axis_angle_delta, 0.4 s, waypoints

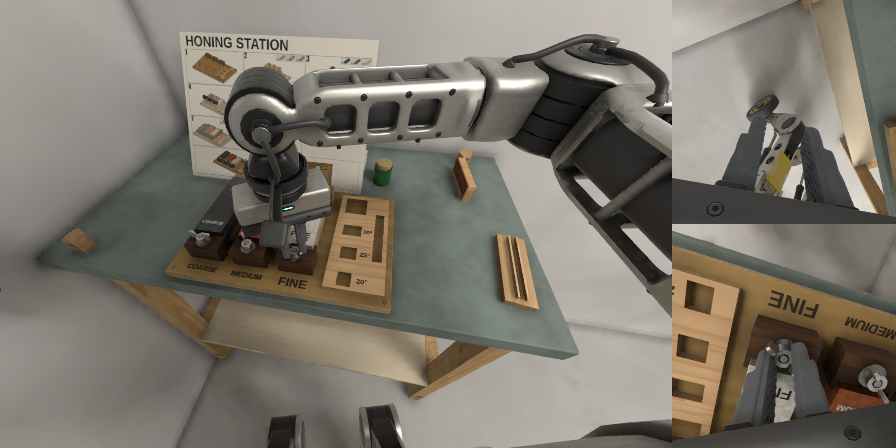R 351 39 73, 0 0 -100, -26 97 0, 14. L 270 389 131, 0 0 -100, 67 -75 0, 30. Base. Head -5 48. Camera 118 -7 383, 66 -6 -75, -9 -100 0

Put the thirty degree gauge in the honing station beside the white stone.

right position: 0.0 0.0 0.0; rotation: 0.00 0.00 -1.00 18.2; gripper: 0.8
left position: 0.0 0.0 0.0; rotation: 0.04 -0.26 0.96 0.1
base: 0.0 0.0 0.0
